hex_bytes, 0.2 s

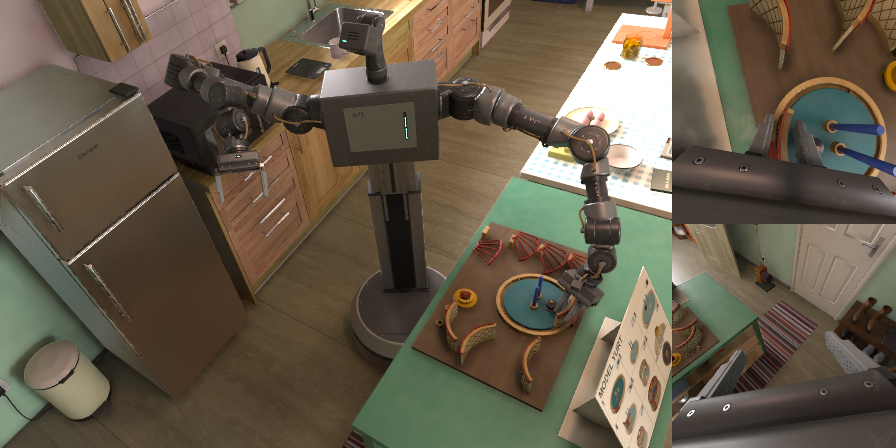R -400 900 1058, 7 64 -77, -94 -21 -27, 110. L 469 1339 877, -42 87 -23, -48 0 87, 28. Base. Camera 1437, -11 70 71, 99 15 0

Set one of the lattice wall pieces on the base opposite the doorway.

80080080080080080000080A80676B800800800BDC800800800
